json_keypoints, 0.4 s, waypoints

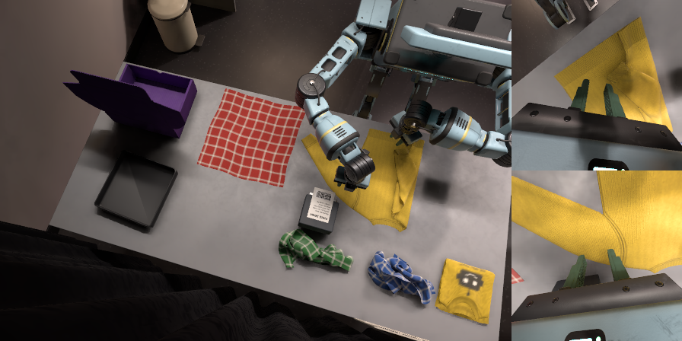R 611 -167 858, 0 0 -100, -2 100 0, 40. L 390 -31 874, -1 0 -100, 71 71 -1, 28. Base. Camera 1022 -335 2142, -28 -12 -95, -29 96 -4
{"right": {"points": [611.2, -167.7, 978.4, 611.7, -197.3, 858.3, 610.5, -137.5, 858.4]}, "left": {"points": [391.6, -31.1, 994.0, 407.2, -14.3, 873.8, 373.1, -48.2, 874.2]}, "base": [0.0, 0.0, 0.000]}

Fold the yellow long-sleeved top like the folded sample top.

{"right": {"points": [612.4, -169.2, 965.4, 613.0, -198.8, 845.4, 611.8, -139.0, 845.5]}, "left": {"points": [386.1, -67.7, 988.4, 393.7, -45.8, 868.3, 375.4, -90.3, 868.6]}}
